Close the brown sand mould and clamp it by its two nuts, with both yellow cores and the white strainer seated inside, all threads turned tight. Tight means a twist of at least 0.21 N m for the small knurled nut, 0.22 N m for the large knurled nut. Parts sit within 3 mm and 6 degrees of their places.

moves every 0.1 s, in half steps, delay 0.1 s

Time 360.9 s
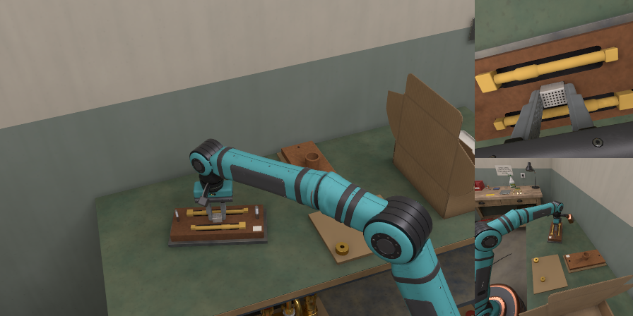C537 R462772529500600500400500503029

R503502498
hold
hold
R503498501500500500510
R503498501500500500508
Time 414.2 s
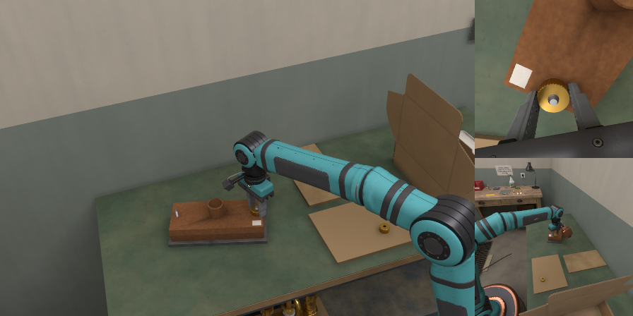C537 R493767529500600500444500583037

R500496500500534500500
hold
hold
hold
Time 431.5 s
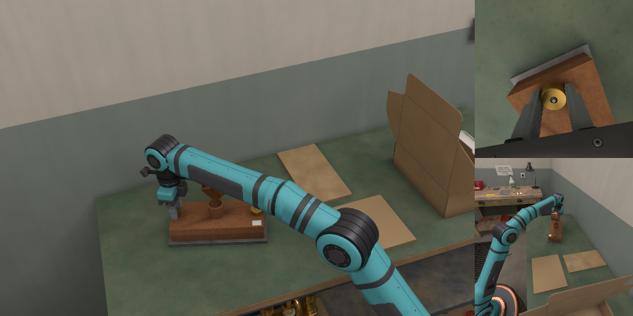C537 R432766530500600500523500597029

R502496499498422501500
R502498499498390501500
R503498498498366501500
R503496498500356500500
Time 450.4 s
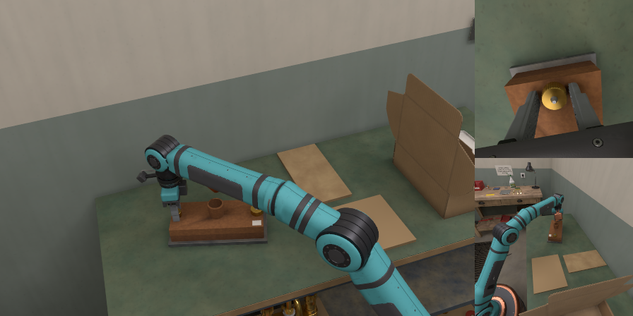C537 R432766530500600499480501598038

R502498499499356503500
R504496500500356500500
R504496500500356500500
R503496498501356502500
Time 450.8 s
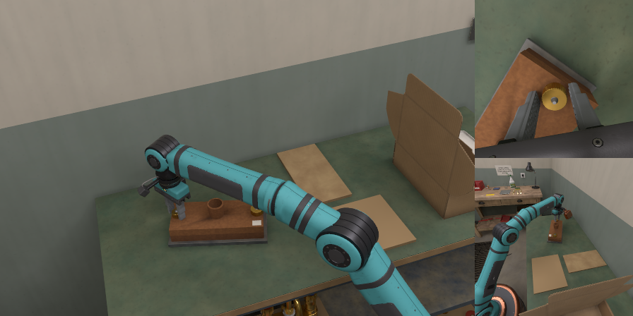C537 R432766530500600499420501560038

R502496499499356503500
R502496499499358503500
R503498501499358503500
R503498501501358502500
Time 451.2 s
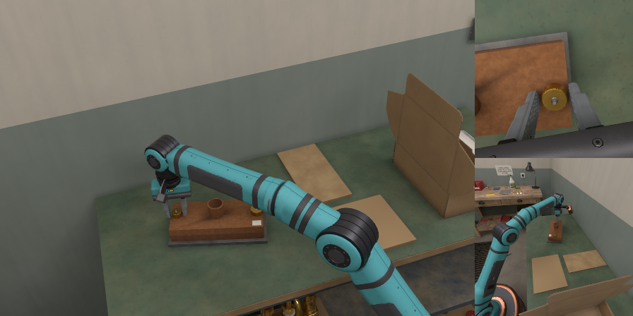C537 R432766530500600499404500473038

R503496498501356502500
R503496498501356502500
R503496498498356501500
R503496501498356501500
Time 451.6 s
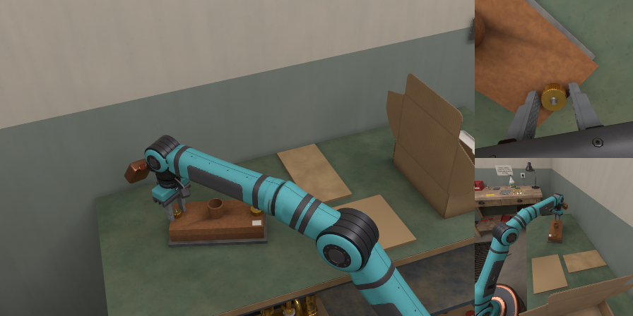C537 R432766530500600500445500416038

R503496501498356501500
R503498501498356501500
R503496498498358501500
R502498499500358500500
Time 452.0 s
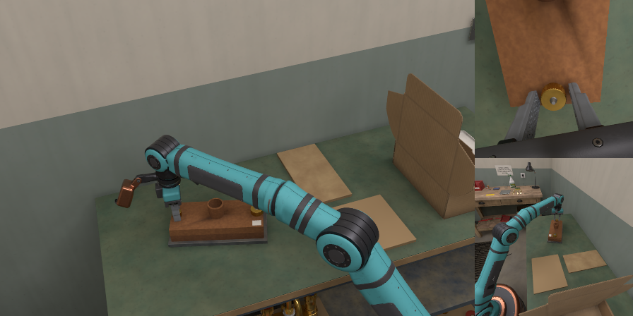C537 R432766530500600500524500403038

R502496499500358500500
R502496499500356500500
R504496500498356501500
R504496500498366501500
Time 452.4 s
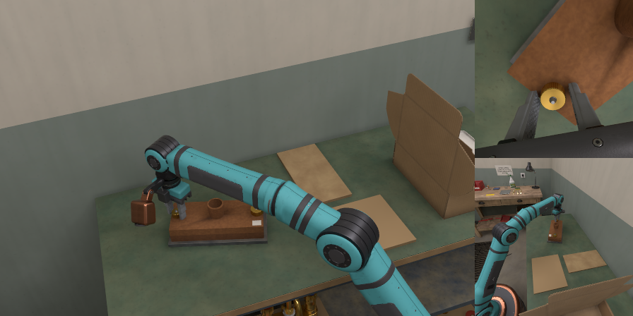C537 R432766530500600500587500451038

R504498500500418500500
R502498499500484500480
R502498499500554500500
R502496499500598500500
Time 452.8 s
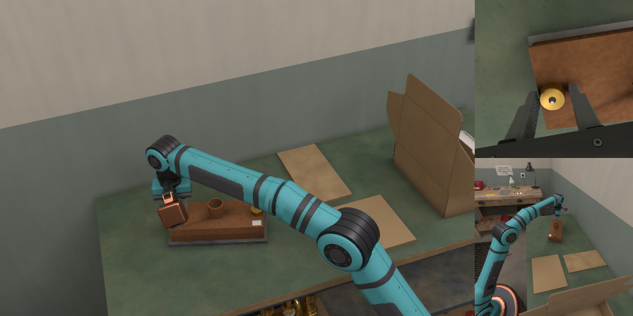C537 R432766530500600500600500501029

R504496500499622498500
R504496500499632498500
R504496500499634498500
R504496500500636500500
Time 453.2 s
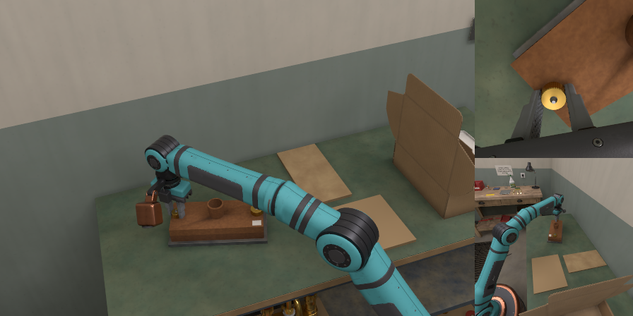C537 R431766530500600500580500440028

R504496500499634498500
R506496499499634498500
R506496499499634498500
R506496499499634498500
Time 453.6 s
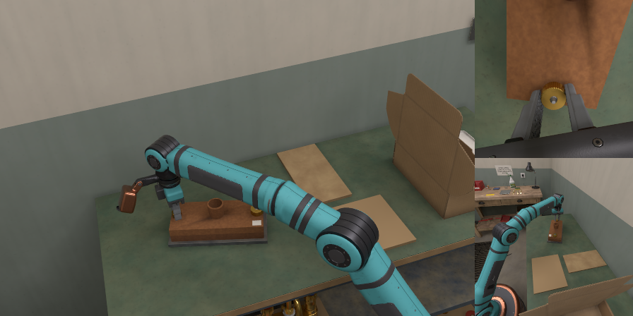C537 R431766530499600500516500401028

R506496499499634498500
R505496497499634498500
R505496497499634498500
R505496497499634498500
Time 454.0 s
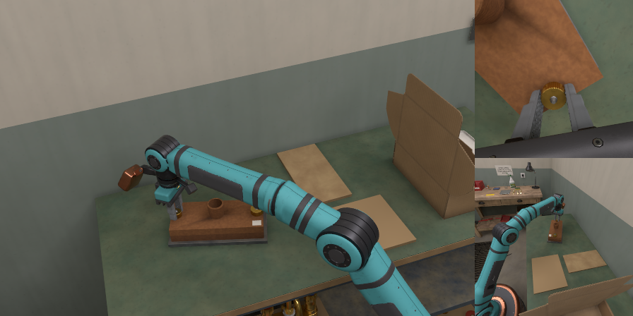C537 R431766530499600500444500417028

R505496497499634498500
R505496497499630498500
R505496497499612498500
R505496497499592498500
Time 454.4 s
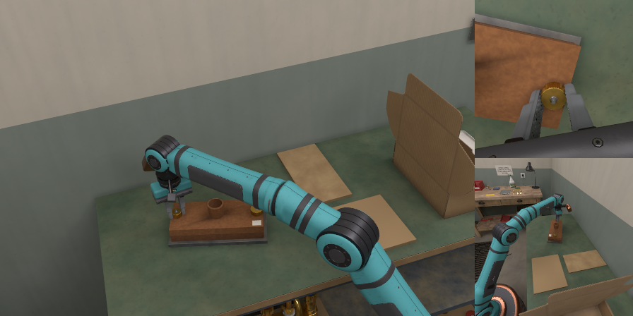C537 R431767530500600500405500469028

R505496497497576499500
R505496497497570499500
R505496497497568499500
R505496497499566498500
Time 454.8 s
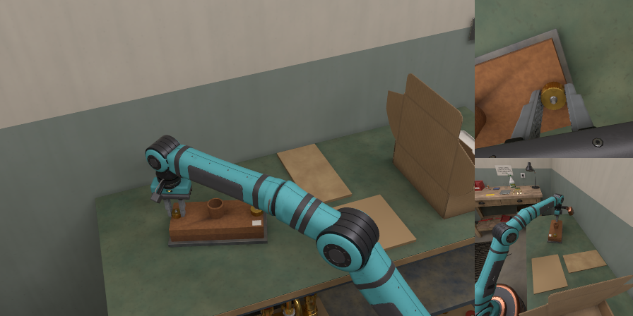C537 R432767530500600500402500521029

R503496501500492500500
hold
hold
hold
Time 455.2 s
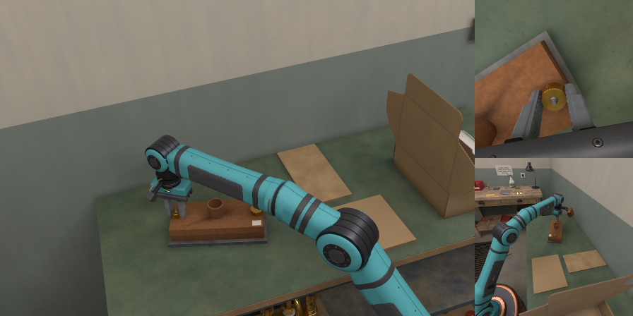C537 R432766530500600499403500524029

hold
R503496498501516502500
R503496498500532500500
R503496498500546500500
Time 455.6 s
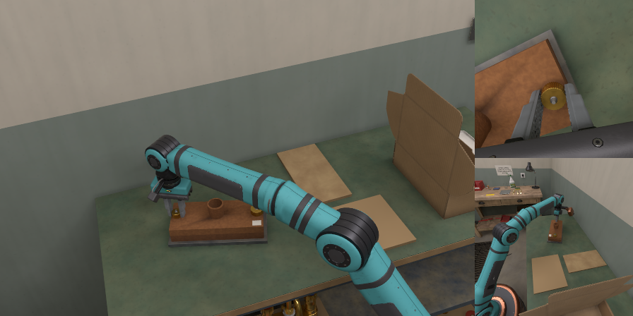C537 R432767530500600500404500527029

R503496501500552500500
R503496501500550500500
R503496501500550500500
R503496498500548500500
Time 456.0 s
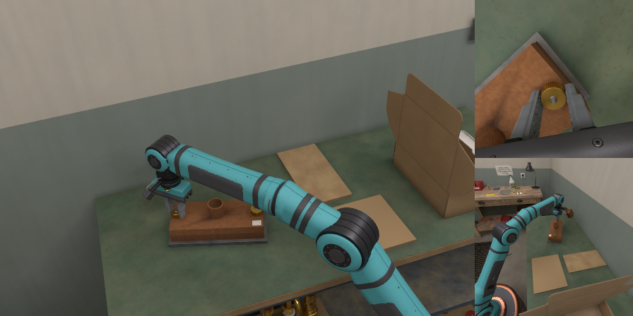C537 R432766530500600500415500553030

R502496499500546500500
R502498499500532500500
hold
hold
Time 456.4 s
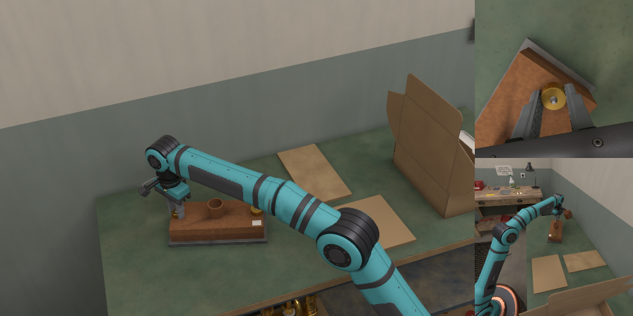C537 R432766530500600500427500568029

hold
hold
R502498499500504500510
hold
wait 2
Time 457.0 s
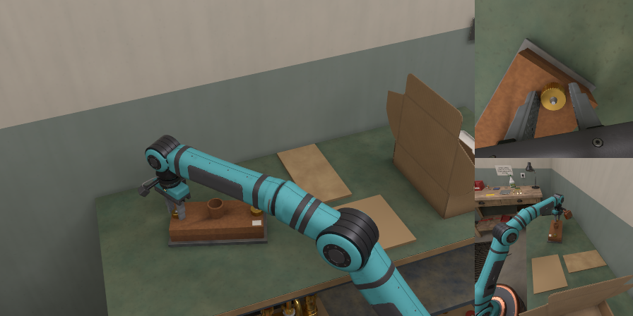C537 R431767530500600500428500569039

R504480500
R504458500
R499428503
R490404508
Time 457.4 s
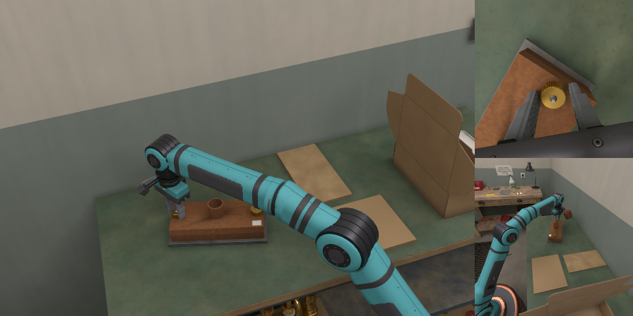C537 R432763530500600500428500570039

R485388510500500500540
R485380510500500500540
R498384501500500500540
R522392486500500500540
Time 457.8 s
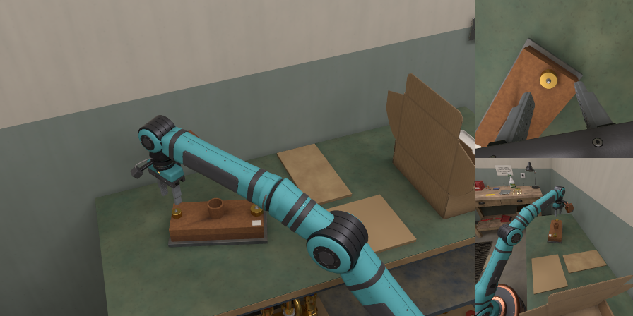C537 R429746532500600500428500570074

R545420470500500500528
R564458460
R563496461
R547528469
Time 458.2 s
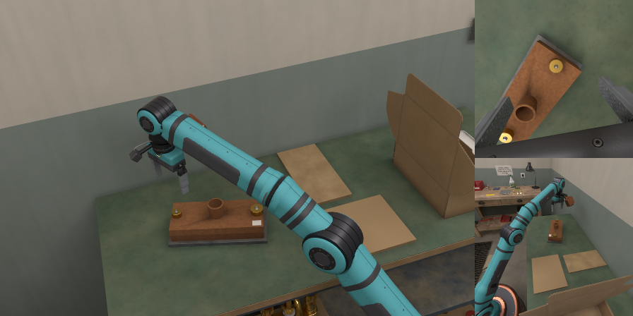C537 R436734528500600500429500570110

R527532483
R512524493
hold
hold
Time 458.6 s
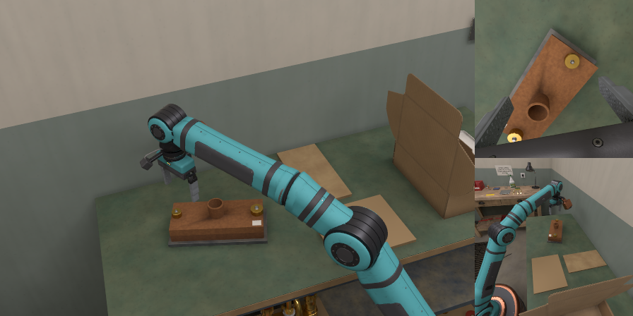C537 R440739525500600500429500570110

hold
hold
hold
hold
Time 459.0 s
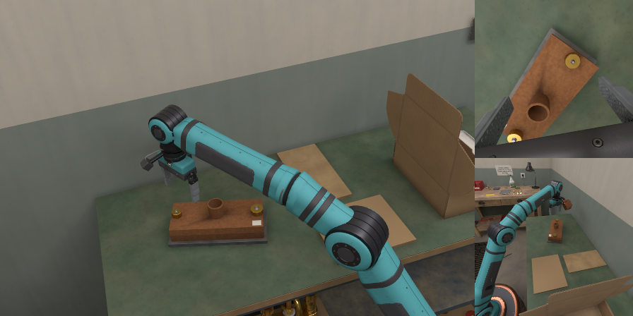C537 R440739525500600500429500570110

hold
hold
hold
hold
